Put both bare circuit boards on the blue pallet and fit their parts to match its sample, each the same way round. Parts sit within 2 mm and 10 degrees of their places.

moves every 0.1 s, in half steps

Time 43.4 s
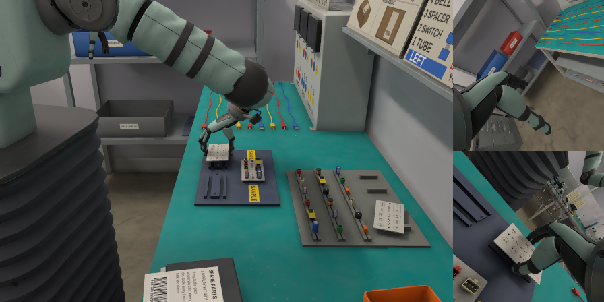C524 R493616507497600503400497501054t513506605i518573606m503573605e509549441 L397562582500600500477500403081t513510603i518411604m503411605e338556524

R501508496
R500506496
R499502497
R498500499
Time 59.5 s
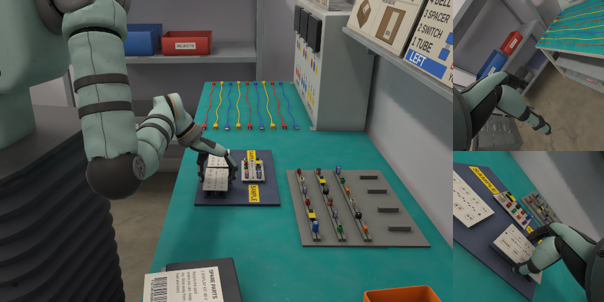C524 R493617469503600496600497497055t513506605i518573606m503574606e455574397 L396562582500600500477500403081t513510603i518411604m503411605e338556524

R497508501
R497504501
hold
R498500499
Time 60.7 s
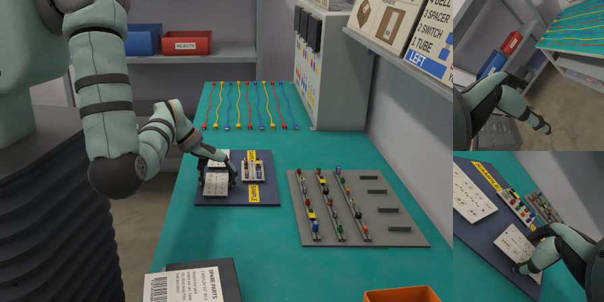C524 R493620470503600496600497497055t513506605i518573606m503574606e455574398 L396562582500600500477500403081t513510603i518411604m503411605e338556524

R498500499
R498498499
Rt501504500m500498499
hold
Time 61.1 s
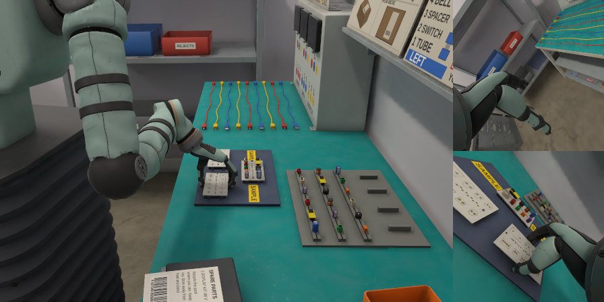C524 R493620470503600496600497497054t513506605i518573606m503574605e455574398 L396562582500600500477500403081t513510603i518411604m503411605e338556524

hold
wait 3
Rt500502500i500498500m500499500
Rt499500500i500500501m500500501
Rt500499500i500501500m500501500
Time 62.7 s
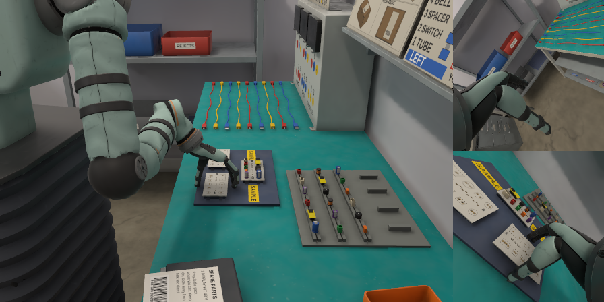C524 R493620470503600496600497497077t513494604i518583606m503583605e455574398 L396562582500600500477500403081t513510603i518411604m503411605e338556524

R498492499
R498482499e505498498
R499468497e501500498
R499454497
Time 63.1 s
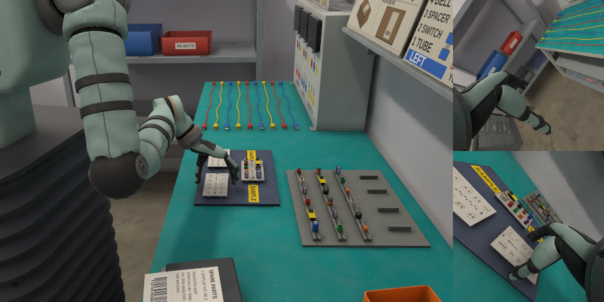C524 R493617470503600497600497497076t513495604i518583606m503583605e455574398 L397562582500600500477500403081t513510603i518411604m503411605e338556524

R498440499
R500428500
R498432499e490510515
R498442499e506506513
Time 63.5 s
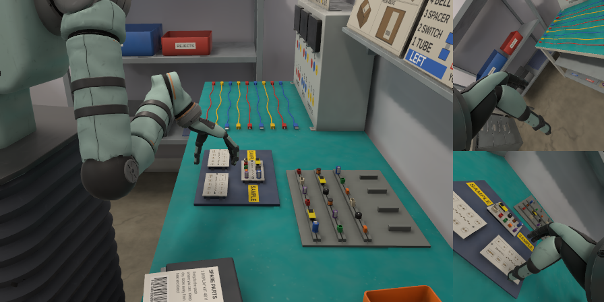C524 R493603470502600497600497497076t513495604i518583606m503584605e451576400 L396562582500600500477500403081t513510603i518411604m503411605e338556524

R501456498e506506513
R501470498e500506511
R498482499e497506507
Re499504504
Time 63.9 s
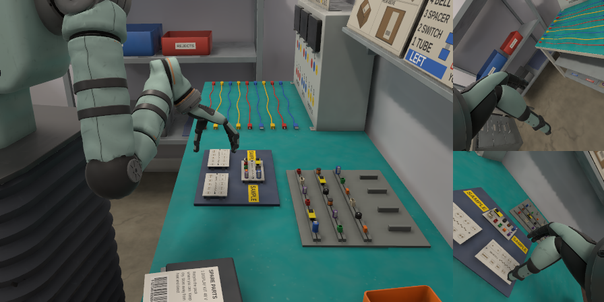C524 R493596470503600497600497497076t513495604i518583606m503584605e452577403 L397562582500600500477500403081t513510603i518411604m503411605e338556524

hold
hold
B500500499
B496503489
B490507472
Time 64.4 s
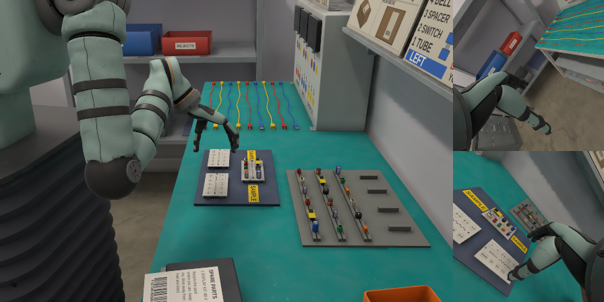C524 R493596469503600496600497496076t513495604i518583606m503584605e451577402 L397562582500600500477500403081t513510603i518411604m503411605e339556524

B485511457
B484512452
B486511459
B491507474
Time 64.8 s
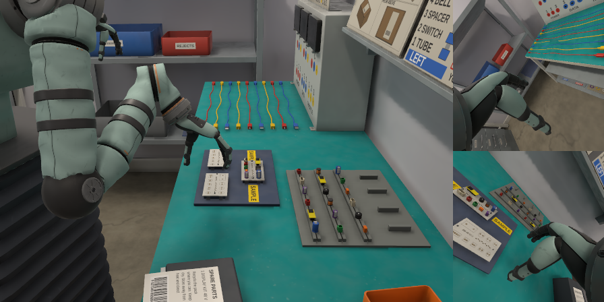C524 R488596447502600497598497482076t513495604i518583606m503584605e438577388 L409561572500600500463500407081t513510603i518411604m503411605e343556524

R504500506500500500500
hold
hold
hold
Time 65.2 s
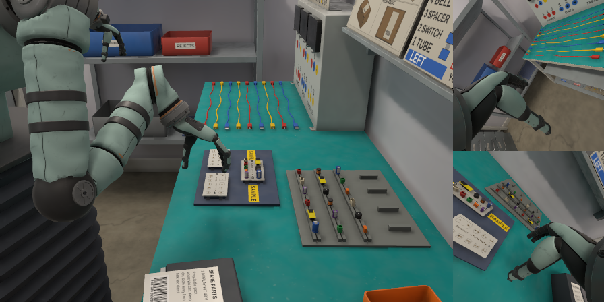C524 R488596446502600496598497481076t513495604i518583606m503584605e437577387 L411562573500600500462499408081t513510603i518411604m503411605e344556525

hold
hold
hold
hold
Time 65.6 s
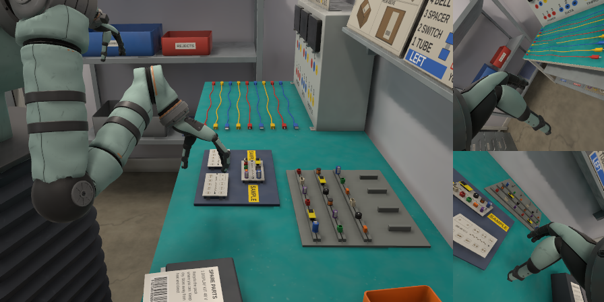C524 R488596446502600497598497481076t513495604i518583606m503584605e437577386 L411561572500600500462500408081t513510603i518411604m503411605e344556524

hold
hold
hold
Rt500499500i499502499m500488499
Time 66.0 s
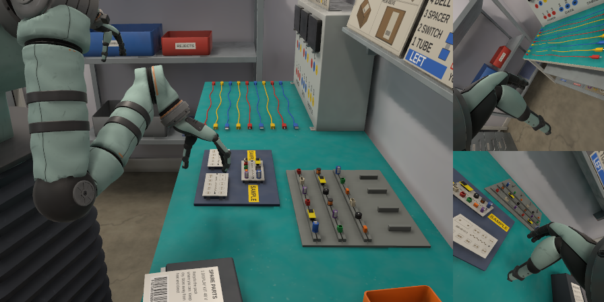C524 R488596446502600496598497481076t513495604i518583606m503584605e437577386 L411562572500600500462500408081t513510603i518411604m503411605e344556525

Rt500497500i497504499m500466488
Rt500495499i496505498m501459472
Ri496504499m502468462
Rm502485470
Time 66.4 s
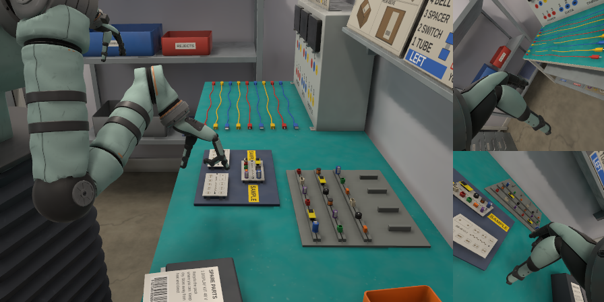C524 R488596446502600496598497481063t513491604i515588604m504545586e437577386 L411562572500600500462500408081t513510603i518411604m503411605e344556525

hold
Rm500499494
hold
R504498501t500504501i500490501
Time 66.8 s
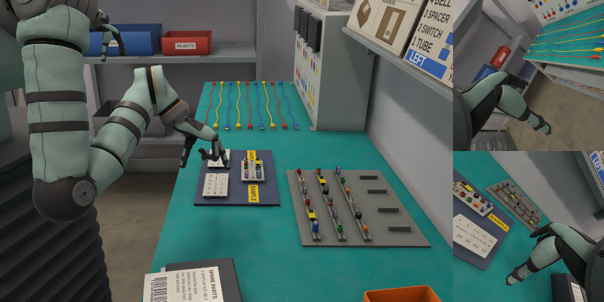C524 R488596446502600496598497481060t513490603i513589604m505537563e437577386 L411562572500600500462500408081t513510603i518411604m503411605e344556525

R513498505t500510501i500485502
R528496511500498500500t500512501i500485501
R549496519502496501500t500513500i500487500
R569498526502494501500t500511500i500489500e563502526
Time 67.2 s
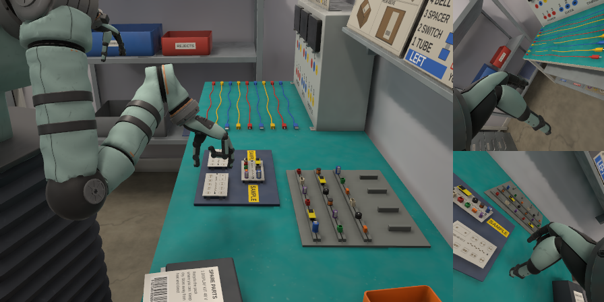C524 R493596448502600497598497482042t513500605i513574605m505537562e442578390 L411562572500600500462500408081t513510603i518411604m503411605e344556525

R586498533502492501500t500511500i500488500e581498529
R596496539502492501500t500512500i500488500e589492532
R602496541503492499500t500510500i500495500
R604494542503490499500t500509500i500495500
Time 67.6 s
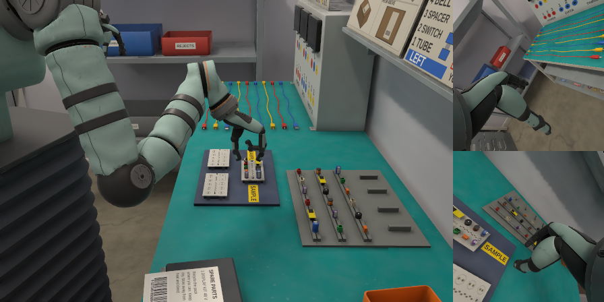C524 R516596458501600498599499488020t513515605i513559605m505537562e461577398 L411562572500600500462500408081t513510603i518411604m503411605e344556525

R602494541503490499500t500499500
R596496539503492499500t500500499i500494499m500500498
R586498533503494499500t500504500i500499500m501500500e569464526
R570502529503494499500t500504499i500497499
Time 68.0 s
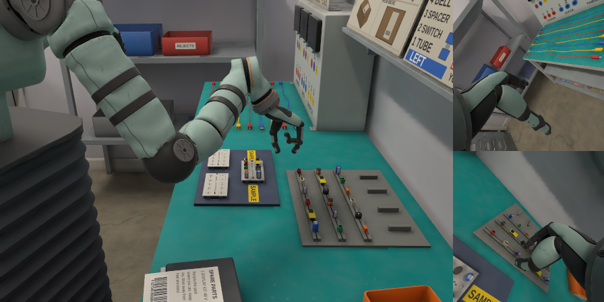C524 R537596467500600499600500494015t513518604i513555605m505537561e477570405 L411562572500600500462500408081t513510603i518411604m503411605e344556524

R553508523503494499500t500501500i500501500m500500501
R536520514503496499500t499500500
R515536506t500503500i500498500m499500499
R502544501t500501500i500501500m500500501
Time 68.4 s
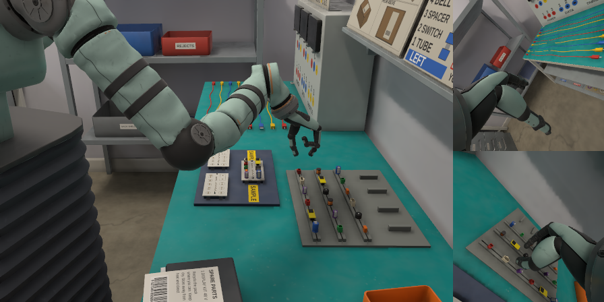C524 R546602471500600500600500496012t513521604i513555605m505537562e483567409 L411562572500600500462500408081t513510603i518411604m503411605e344556524

R498548499t500502500i500499500m500500501
R498542499i500502500m500500501
R496528499
R496514499
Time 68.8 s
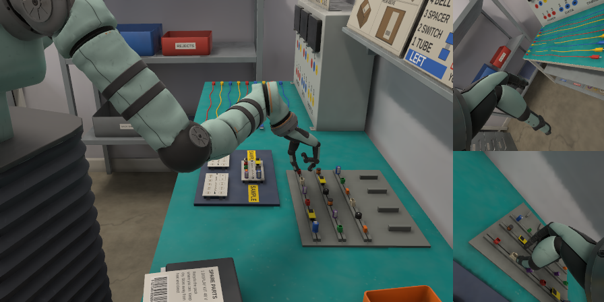C524 R546611471500600500600500497011t513522604i513556605m505537563e481568409 L411562572500600500462500408081t513510603i518411604m503411605e344556524

hold
Ri499500500
hold
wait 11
R498504499
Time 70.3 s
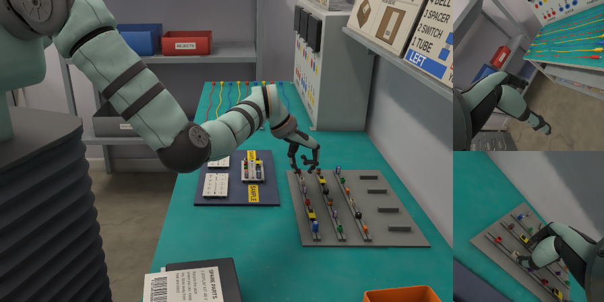C524 R546612471500600500600500497011t513522604i513556605m505537563e481568409 L411562572500600500462500408081t513510603i518411604m503411605e344556524

R496512499
R496518500500498500500
R496520499
R498514499
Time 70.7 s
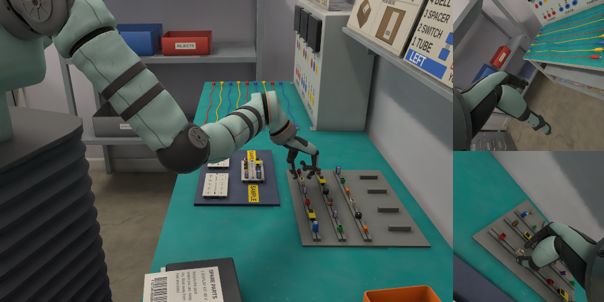C524 R546617471500600500600500497011t513522604i513556605m505537563e481568409 L411562572500600500462500408081t513510603i518411604m503411605e344556524

R498510499
hold
hold
hold
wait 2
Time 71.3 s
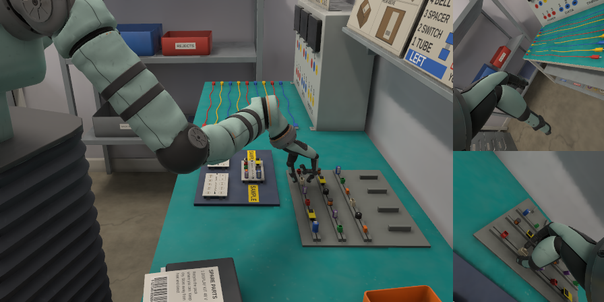C524 R546619471500600500600500497011t513522604i513556605m505537563e480568409 L411562572500600500462500408081t513510603i518411604m503411605e344556524

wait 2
Rt500504500i500496500
hold
Rt500504500i501496500
Rt500504500i501496500
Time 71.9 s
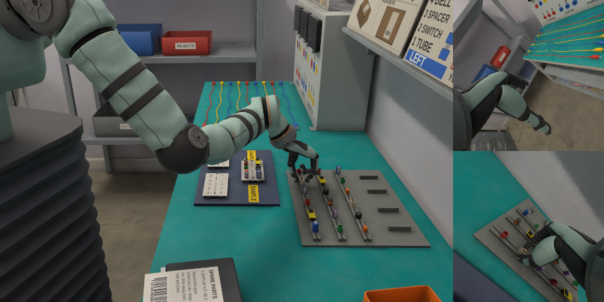C524 R546619471500600500600500497005t513526604i513552605m505537563e480568409 L411562572500600500462500408081t513510603i518411604m503411605e344556524

Rt500504500i501496500
Rt500504500i500496500
Rt500504500i500496500
Rt500502499i500498499m500500499
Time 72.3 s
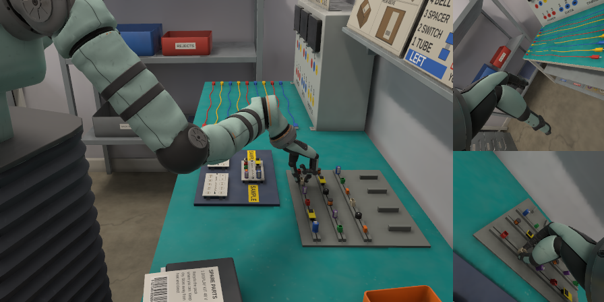C524 R546619471500600500600500497001t513529605i513549606m505537563e480568409 L411562572500600500462500408081t513510603i518411604m503411605e344556524

Rt500502499i500497499m500500498
Rt500505499i501495499m500500497
R496492499t500505499
R496482499m500500498
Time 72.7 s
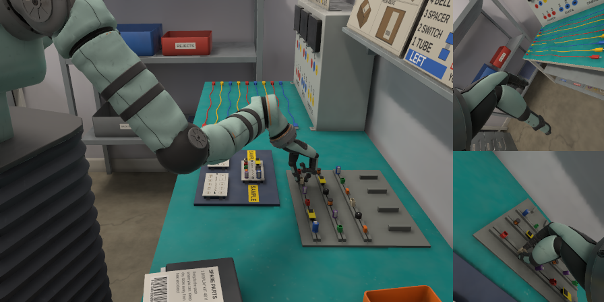C524 R546618471500600500600500497001t513530605i514549606m505537560e480568409 L411562572500600500462500408081t513510603i518411604m503411605e344556524

R496470499e508494497
R496458500500498500500
R492456505500490500500
R485464511500478500500
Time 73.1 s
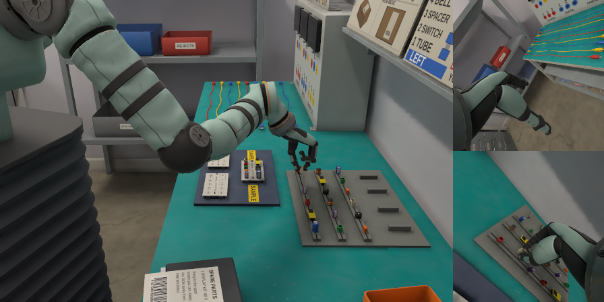C524 R545610472500600500600500503001t513530605i514549606m505537559e482567407 L411562572500600500462500408081t513510603i518411604m503411605e344556524

R476474517500464500500
R467484524500450500500
R461492528500440500500
R457494533502434501500
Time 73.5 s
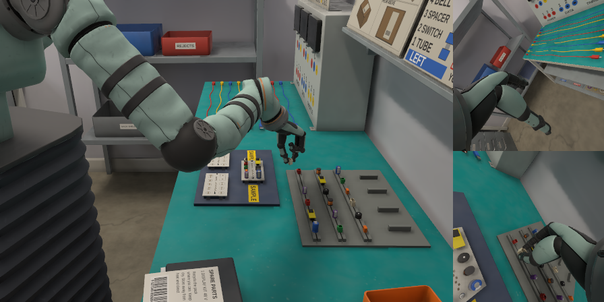C524 R539608477500600500593500536001t513530605i514549606m505537559e484563401 L411562572500600500462500408081t513510603i518411604m503411605e344556524

R457496535501432503500
R457498535499432502500
R457498535500430500500
R457496535502430501500
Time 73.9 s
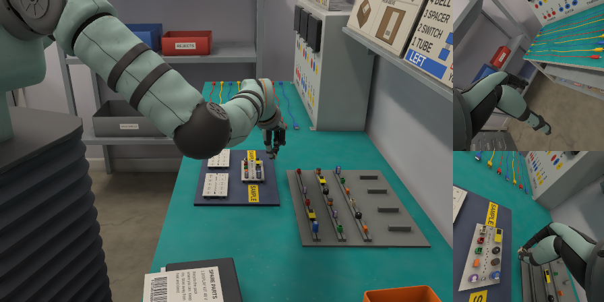C524 R528608486501600499557500582001t513530605i514549606m505537559e490556397 L411562572500600500462500408081t513510603i518411604m503411605e344556524

R457496533502432501500
R456496532502432501500
R457496535501430503500
R457496535501430503500
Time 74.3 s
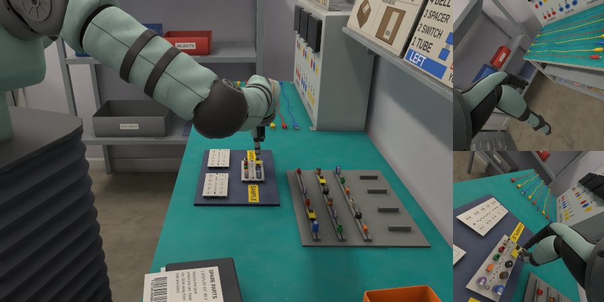C524 R519608493500600500507500600001t513530605i514549606m505537559e497549401 L411562572500600500462500408081t513510603i518411604m503411605e344556524

R457496535502430501500
R457494535500432500500
R456494537499432502500e502516563
R456496537499430502500
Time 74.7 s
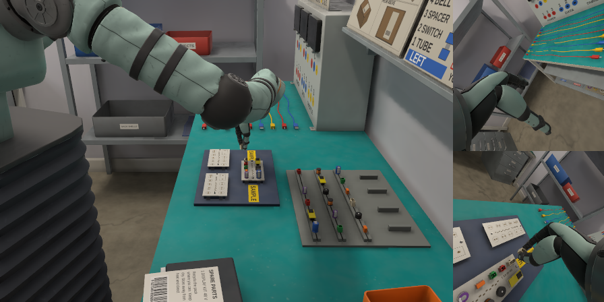C524 R511608500500600500462500592001t513530605i514549606m505537559e499549412 L411562572500600500462500408081t513510603i518411604m503411605e344556524

R457496535500432500500
R456496532500432500500
R455496534500432500500
R457496535500432500500
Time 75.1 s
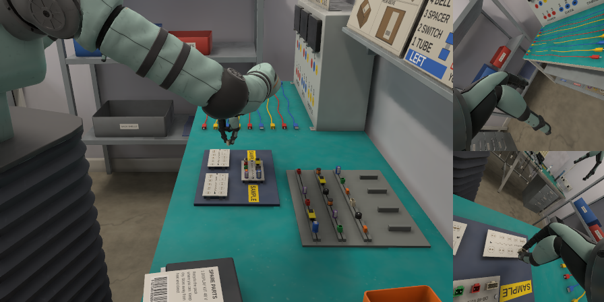C524 R501608508500600500420500560001t513530605i514549606m505537559e498551429 L411562572500600500462500408081t513510603i518411604m503411605e344556524

R460496532500436500500
R461496528500442500500
R465500525501450498500
R471504519501458498500
